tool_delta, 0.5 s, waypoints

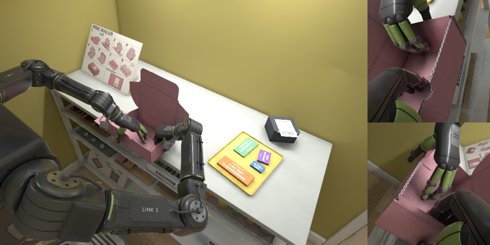R -47 709 625, -10 99 8, -77 -12 63, 20, tips 15 29 124, 21 64 125, 4 65 125, -13 67 121, -28 63 109. L -185 723 666, -6 100 -2, -99 -6 -13, 96, tips 16 8 123, 21 -104 125, 4 -103 126, -13 -107 122, -28 -103 103. Base. Camera 1565, 4 67 74, 100 -7 0

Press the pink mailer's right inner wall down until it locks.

R500500500500500500501t500499500i499500500m500501500r500500500l500500500 L501500501499500500499t500499501i500498499m500496499l499500499 B500500500
